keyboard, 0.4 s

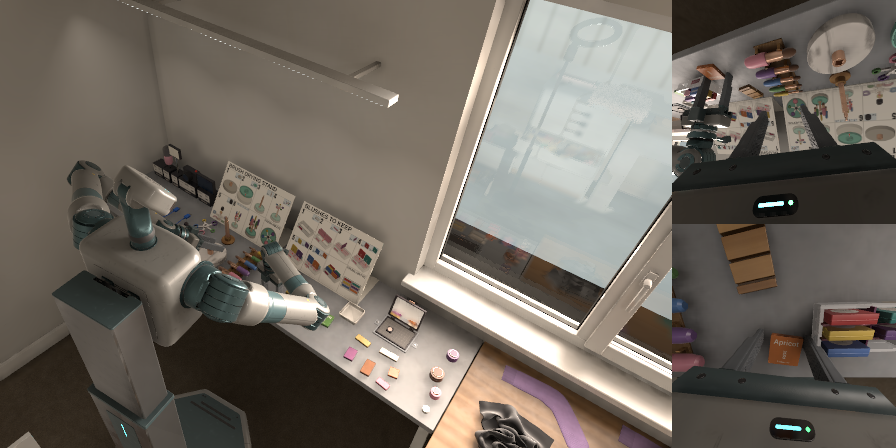R -132 1546 1290, 0 100 0, 73 -1 -69, 74. L -373 1376 1399, 63 64 43, -65 14 75, 60. Base. Camera 1560, 6 65 75, 100 -9 0

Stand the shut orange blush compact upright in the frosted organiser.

R> x52
